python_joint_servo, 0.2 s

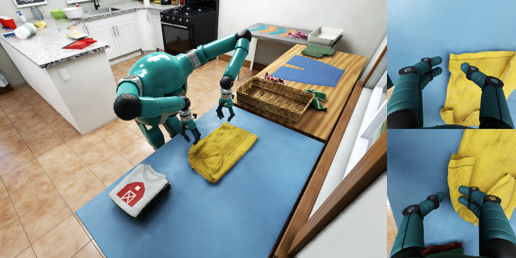R joints 127 64 -104 137 79 -65 88, 386 -115 830, 17 4 -98, 96 24 17, 25, tips 0 -21 145, 12 21 147, -12 21 146. L joints 139 68 -121 130 -88 55 83, 408 168 830, 7 0 -100, 100 -1 7, 36, tips 0 27 146, 12 -26 147, -12 -26 147. Torso joints 387. Base. Camera 913 -640 1574, -52 54 -66, 73 68 -3
right.servo_j([2.222, 1.109, -1.813, 2.386, 1.384, -1.126, 1.535])
right.gripper.move(0.025)
right.move_thumb(0.000, -0.021, 0.145)
right.move_index(0.012, 0.021, 0.147)
right.move_middle(-0.012, 0.021, 0.146)
left.servo_j([2.430, 1.189, -2.118, 2.270, -1.537, 0.962, 1.448])
left.gripper.move(0.036)
left.move_thumb(0.000, 0.027, 0.146)
left.move_index(0.012, -0.026, 0.147)
left.move_middle(-0.012, -0.026, 0.147)
torso.move(0.387)
base.move(0.000, 0.000, 0.000)

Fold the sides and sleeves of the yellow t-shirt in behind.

right.servo_j([2.209, 1.105, -1.818, 2.380, 1.368, -1.121, 1.533])
right.move_thumb(0.000, -0.022, 0.145)
right.move_index(0.012, 0.021, 0.146)
left.servo_j([2.412, 1.176, -2.120, 2.267, -1.557, 0.951, 1.464])
left.move_middle(-0.012, -0.026, 0.146)
